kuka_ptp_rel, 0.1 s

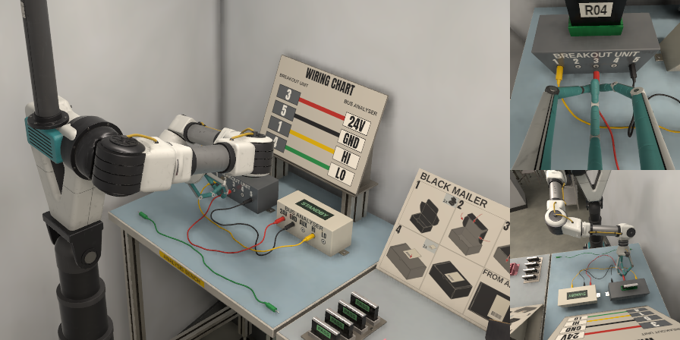R joints 76 6 -100 91 -144 81 36, 571 128 892, 63 -1 -78, -40 -86 -31, 13, tips 0 -5 196, 7 8 198, 20 -11 176. Torso joints 448. Camera -711 -1419 2122, 59 64 -49, 74 -67 1

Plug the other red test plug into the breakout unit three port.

PTP_REL {A1 -0.01, A2 -0.03, A3 0.02, A4 -0.23, A5 0.02, A6 -0.14, A7 -0.14}
GRIP(0.6)
